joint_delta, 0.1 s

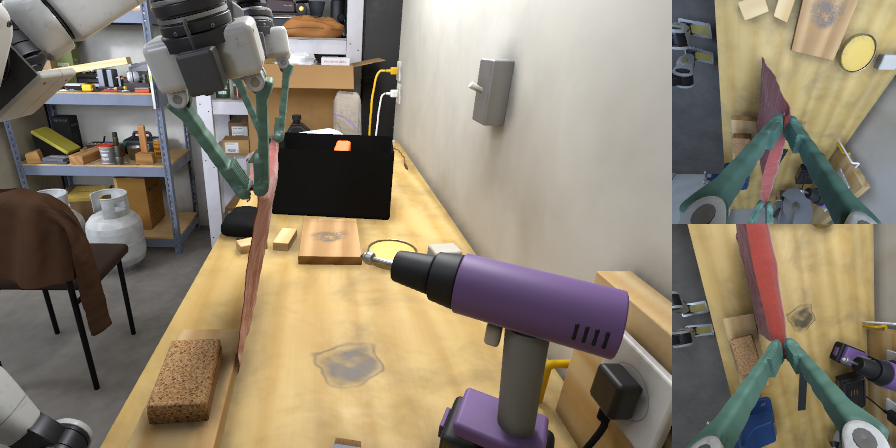R joints 153 22 -106 104 -66 20 84, 578 -88 1162, 21 19 -96, 98 2 22, 2. L joints 155 31 -109 106 -68 25 81, 570 164 1163, 15 -20 -97, 99 6 15, 2. Torso joints 447. Camera 662 -543 1309, 2 92 -39, 100 -2 2

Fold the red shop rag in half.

R481494486514516419507502 L472493488475514472478502
